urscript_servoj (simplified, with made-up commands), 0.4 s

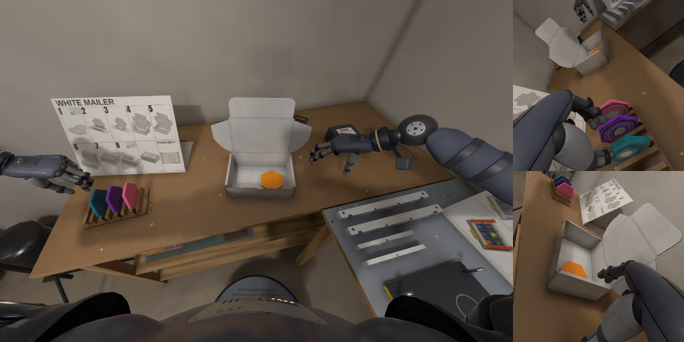R joints 62 71 -66 107 114 -52 -47, 489 -234 157, 7 19 -98, 35 92 21, 96, tips 15 -12 123, 24 106 124, 6 107 125, -10 41 66, -22 39 60. L joints -7 77 16 75 120 -94 -88, 393 534 153, 4 -13 -99, -29 95 -14, 33, tips 15 -23 124, 23 -70 125, 7 -70 125, -10 -40 66, -21 -40 59. Torso joints 700. Base. Head 1 52. Camera 125 0 585, 62 1 -79, 1 -100 0
right: servoj([1.0826, 1.2335, -1.1506, 1.8657, 1.9873, -0.9080, -0.8149])
right: rq_move(0)
right: set_thumb([0.015, -0.012, 0.123])
right: set_index([0.024, 0.106, 0.124])
right: set_middle([0.006, 0.107, 0.125])
right: set_ring([-0.010, 0.041, 0.066])
right: set_little([-0.022, 0.039, 0.060])
left: servoj([-0.1164, 1.3424, 0.2743, 1.3066, 2.0988, -1.6474, -1.5291])
left: rq_move(168)
left: set_thumb([0.015, -0.023, 0.124])
left: set_index([0.023, -0.070, 0.125])
left: set_middle([0.007, -0.070, 0.125])
left: set_ring([-0.010, -0.040, 0.066])
left: set_little([-0.021, -0.040, 0.059])
set_torso([0.700])
set_base([0.000, 0.000, 0.0000])
set_head([0.0101, 0.9058])

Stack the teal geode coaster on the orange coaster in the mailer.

right: servoj([1.0814, 1.2333, -1.1511, 1.8659, 1.9868, -0.9064, -0.8158])
right: set_index([0.024, 0.106, 0.125])
right: set_middle([0.006, 0.106, 0.126])
right: set_little([-0.021, 0.039, 0.061])
left: servoj([-0.0846, 1.2683, 0.1704, 1.2592, 2.0439, -1.5875, -1.6177])
left: rq_move(191)
left: set_thumb([0.015, -0.027, 0.124])
left: set_index([0.023, -0.067, 0.125])
left: set_middle([0.007, -0.067, 0.125])
left: set_little([-0.021, -0.040, 0.058])
set_torso([0.701])
set_base([0.000, 0.000, -0.0001])
